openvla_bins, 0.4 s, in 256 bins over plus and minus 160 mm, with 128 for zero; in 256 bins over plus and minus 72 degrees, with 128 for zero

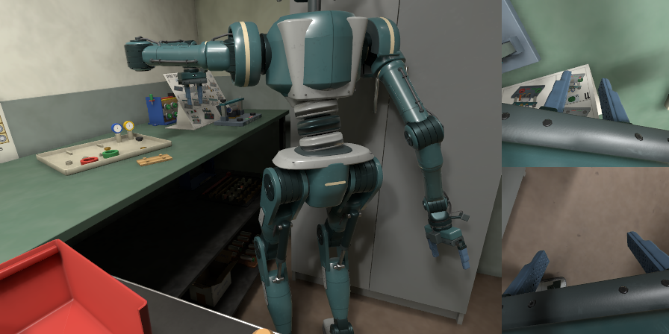R 697 322 1026, 31 95 10, 22 3 -98, 110. L -237 -279 1246, 5 94 35, -81 24 -53, 39. Base. Camera 1181, -5 -94 -34

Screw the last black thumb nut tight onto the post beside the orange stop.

128 128 128 128 128 128 255 100 145 110 127 101 118 91 128 128 128
